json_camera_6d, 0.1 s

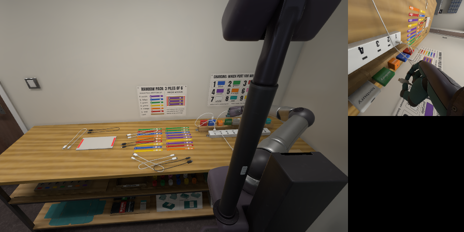R 455 -12 1303, -5 5 100, -97 24 -6, 2, tips 18 35 107, 18 58 108, 7 45 62, -10 43 56, -22 42 51. Base. Camera 823, 0 -85 -52
{"arm": {"position": [0.455, -0.012, 1.303], "rotation": [0.246, 0.968, -0.038, -0.968, 0.244, -0.056], "gripper": 0.002, "thumb": [0.018, 0.035, 0.107], "index": [0.018, 0.058, 0.108], "middle": [0.007, 0.045, 0.062], "ring": [-0.010, 0.043, 0.056], "little": [-0.022, 0.042, 0.051]}, "base": [0.000, 0.000, 0.000]}

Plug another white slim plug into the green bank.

{"arm": {"position": [0.456, -0.007, 1.329], "rotation": [0.067, 0.998, 0.015, -0.994, 0.068, -0.091], "gripper": 0.000, "thumb": [0.020, 0.053, 0.097], "index": [0.023, 0.039, 0.094], "middle": [0.007, 0.045, 0.062], "ring": [-0.010, 0.043, 0.056], "little": [-0.021, 0.041, 0.052]}, "base": [0.000, 0.000, 0.000]}
